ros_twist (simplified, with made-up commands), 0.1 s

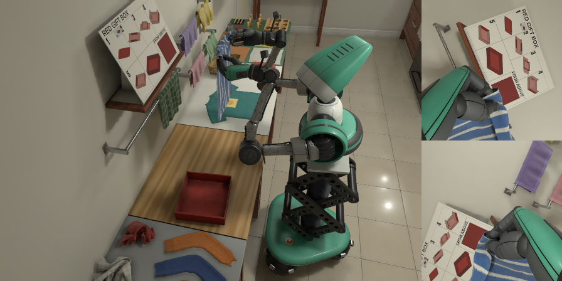R 481 -110 667, 71 68 18, 71 -69 -18, 0, tips 14 45 124, 22 51 126, 2 48 124, -12 47 122, -28 49 110. L 483 95 669, 72 -67 18, -70 -69 19, 0, tips 14 -41 124, 21 -50 125, 4 -47 126, -12 -47 121, -28 -49 110. Base. Camera 193 1226 1303, 22 -70 -68, -97 -25 -6

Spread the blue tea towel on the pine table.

right_twist: {linear: {x: 0.000, y: 0.000, z: 0.000}, angular: {x: 0.00, y: 0.00, z: 0.00}}
right_gripper: {position: 0.000}
right_thumb: {thumb_x: 0.000, thumb_y: 0.000, thumb_z: 0.000}
right_index: {index_x: 0.000, index_y: 0.000, index_z: 0.000}
right_middle: {middle_x: 0.000, middle_y: 0.000, middle_z: 0.000}
right_ring: {ring_x: 0.000, ring_y: 0.000, ring_z: 0.000}
right_little: {little_x: 0.000, little_y: 0.000, little_z: 0.000}
left_twist: {linear: {x: 0.000, y: 0.000, z: 0.000}, angular: {x: 0.00, y: 0.00, z: 0.00}}
left_gripper: {position: 0.000}
left_thumb: {thumb_x: 0.000, thumb_y: 0.000, thumb_z: 0.000}
left_index: {index_x: 0.000, index_y: 0.000, index_z: 0.000}
left_middle: {middle_x: 0.000, middle_y: 0.000, middle_z: 0.000}
left_ring: {ring_x: 0.000, ring_y: 0.000, ring_z: 0.000}
left_little: {little_x: 0.000, little_y: 0.000, little_z: 0.000}
cmd_vel: {linear: {x: -0.002, y: -0.039}, angular: {z: 0.00}}
